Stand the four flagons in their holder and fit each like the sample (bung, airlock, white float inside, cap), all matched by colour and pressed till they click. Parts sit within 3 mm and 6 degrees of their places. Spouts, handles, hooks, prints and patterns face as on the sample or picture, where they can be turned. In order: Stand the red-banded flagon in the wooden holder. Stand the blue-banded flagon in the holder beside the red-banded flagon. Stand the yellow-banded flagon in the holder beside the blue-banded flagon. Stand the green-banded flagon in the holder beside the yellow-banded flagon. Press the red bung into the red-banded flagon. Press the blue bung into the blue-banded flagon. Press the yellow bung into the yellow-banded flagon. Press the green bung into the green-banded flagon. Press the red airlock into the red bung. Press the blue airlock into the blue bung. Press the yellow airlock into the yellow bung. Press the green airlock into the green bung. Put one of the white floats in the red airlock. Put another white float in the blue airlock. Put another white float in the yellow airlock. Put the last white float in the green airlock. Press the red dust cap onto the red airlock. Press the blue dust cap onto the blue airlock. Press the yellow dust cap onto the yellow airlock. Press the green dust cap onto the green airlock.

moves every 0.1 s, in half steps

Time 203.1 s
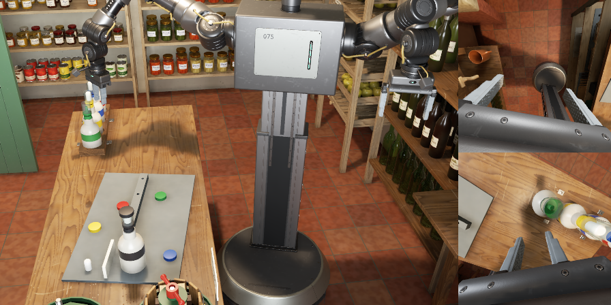C534 R371744695496600497429499571039e412627716 L621678555500600500401500515110e668598596

R542538420495494504500
R542530407495494504500
R540524395494492506500
R536524388494492506500
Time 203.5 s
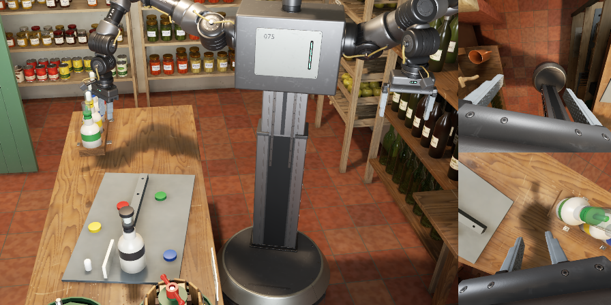C534 R379751676492599493426499567039e408632713 L622678555500600500401500515110e668598596

R531522385491492505500
R527522387491492505500
R523522386492490507500
R518522385492490507500
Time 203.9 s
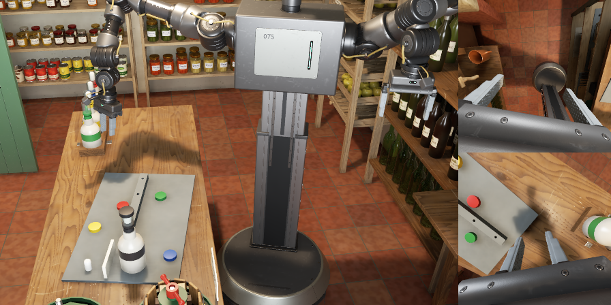C534 R384755652489598486422500562039e401639704 L622678555500600500401500515110e668598596

R513522383492490507500
R509522382492492507500
R507522382492492507500
R505522381491490505500
